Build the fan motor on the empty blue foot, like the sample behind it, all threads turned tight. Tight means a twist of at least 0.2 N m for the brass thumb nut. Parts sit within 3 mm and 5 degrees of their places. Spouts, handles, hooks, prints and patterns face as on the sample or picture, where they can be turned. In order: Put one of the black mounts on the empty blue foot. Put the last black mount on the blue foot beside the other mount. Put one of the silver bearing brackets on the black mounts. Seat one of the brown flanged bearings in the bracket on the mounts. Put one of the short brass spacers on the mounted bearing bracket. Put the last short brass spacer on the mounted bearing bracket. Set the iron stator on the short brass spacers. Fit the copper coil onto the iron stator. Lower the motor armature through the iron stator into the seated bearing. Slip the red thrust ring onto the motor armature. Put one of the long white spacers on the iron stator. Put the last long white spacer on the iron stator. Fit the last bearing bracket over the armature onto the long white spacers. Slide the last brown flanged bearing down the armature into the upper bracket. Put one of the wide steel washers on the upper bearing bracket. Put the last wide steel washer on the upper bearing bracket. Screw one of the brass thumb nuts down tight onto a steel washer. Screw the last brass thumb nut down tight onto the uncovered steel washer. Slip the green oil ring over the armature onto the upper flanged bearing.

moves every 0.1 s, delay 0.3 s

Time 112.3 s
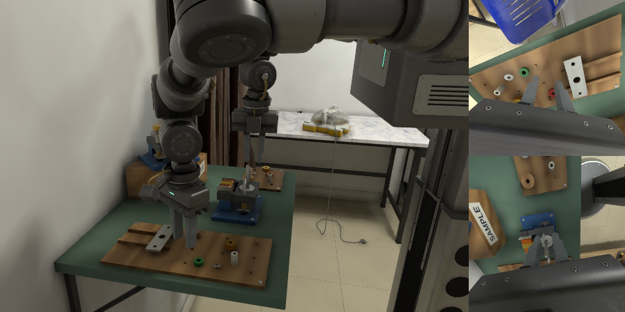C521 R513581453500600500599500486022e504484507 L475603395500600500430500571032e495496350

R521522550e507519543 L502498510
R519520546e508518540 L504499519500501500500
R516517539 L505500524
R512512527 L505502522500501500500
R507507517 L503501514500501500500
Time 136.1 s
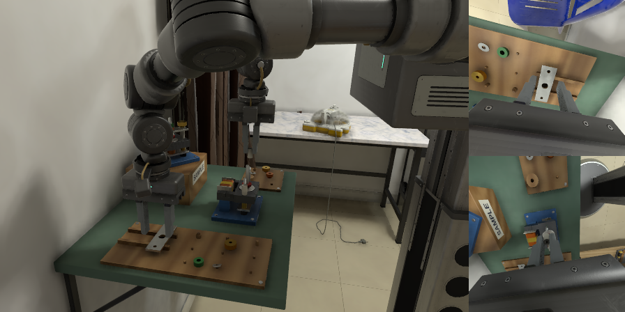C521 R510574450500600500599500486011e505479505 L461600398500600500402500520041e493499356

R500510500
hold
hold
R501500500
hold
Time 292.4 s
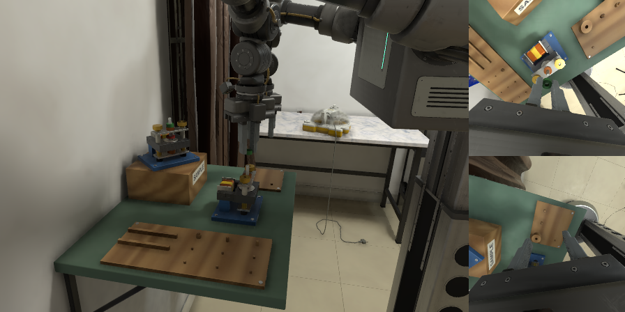C521 R519578496500600500596500529060e515483550 L508570441500600500588500548017e494475388

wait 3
L500505500
L500510500
L500515500
L499516501
L499515501
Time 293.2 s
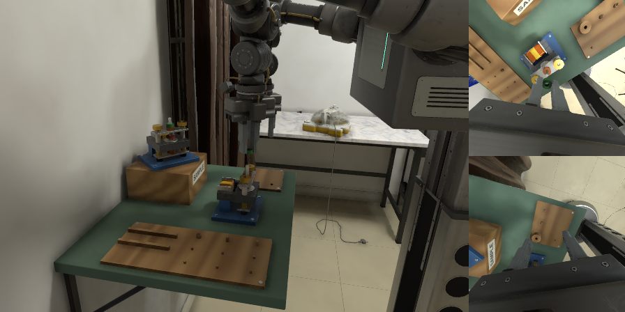C521 R519578495500600500596500529060e515483550 L508571441500600500588500548017e494475388

L500511500
L500508500500500500500
L500506500
L500504500
hold
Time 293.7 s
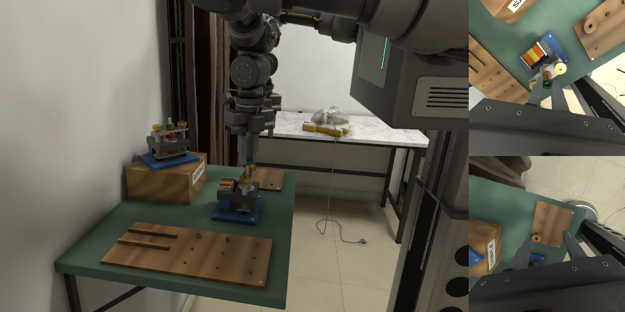C521 R519578495500600500596500529060e515483550 L508578442500600500588500548017e493481390

hold
L500505500
L500509500
L500513499
L500515499
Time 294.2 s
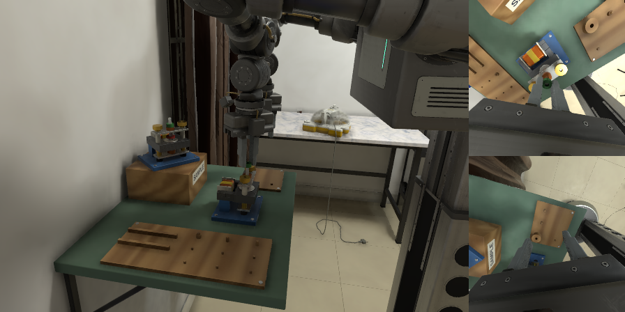C521 R519578495500600500596500529060e515483550 L508579442500600500588500548017e493482390

L500514500
L501510500
L500505500
hold
hold
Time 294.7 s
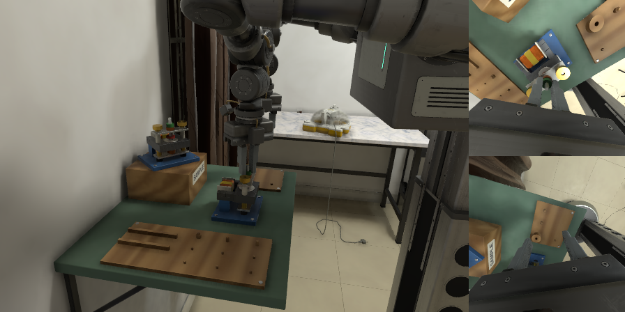C521 R519578495500600500596500529060e515483550 L508585442500600500588500548018e492486390

L500502500
L500500500500500500510
L500500500500500500508
R500500500
hold
hold
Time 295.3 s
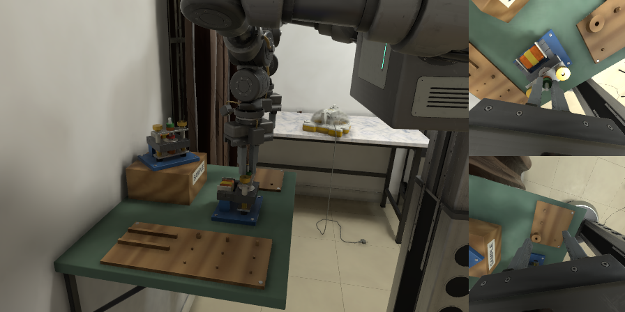C521 R519578495500600500596500529060e515483550 L508585442500600500588500548023e492487391

hold
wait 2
L500493500
L500486498
L499475491
L499469482500500499540
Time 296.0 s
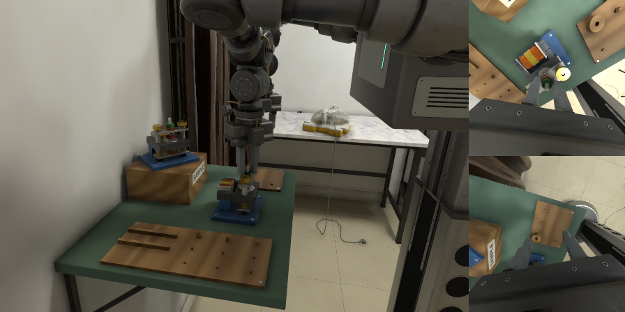C521 R519578496500600500596500529060e515483550 L508585442500600500588500548025e492487391

L496466469500500500540e504469466
L495468457500500500540
L494470450499500500540
L494472451499500499529
L494476457
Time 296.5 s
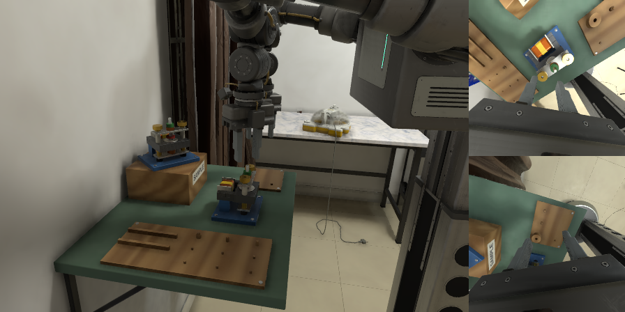C521 R519578496500600500596500529060e515483550 L507571433500600500588500548044e493477383

L495480464
L497486474500500500500
L498491484
L499496493
hold
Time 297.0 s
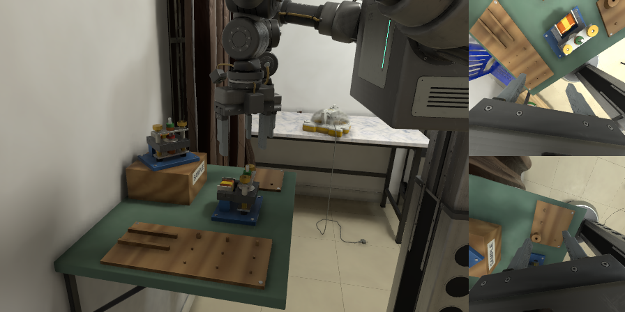C521 R519578495500600500596500529060e515483550 L504560413500600500588500548080e498467358

hold
hold
hold
hold
hold
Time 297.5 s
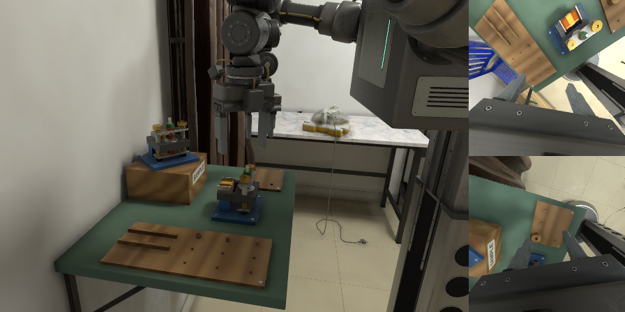C521 R519578496500600500596500529060e515483550 L504558409500600500588500548080e500466353

hold
hold
hold
hold
hold
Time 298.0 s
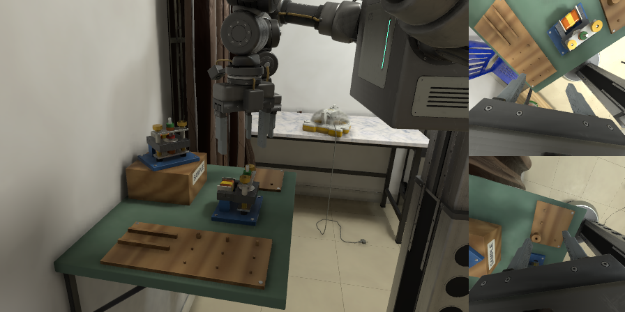C521 R519578495500600500596500529060e515483550 L504558409500600500588500548080e500466353

hold
hold
hold
hold
hold
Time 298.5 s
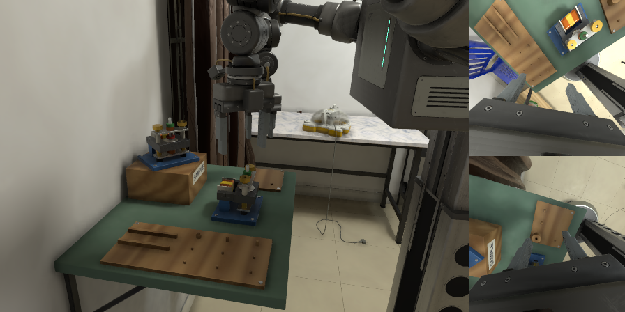C521 R519578495500600500596500529060e515483550 L504558409500600500588500548080e500466353

done
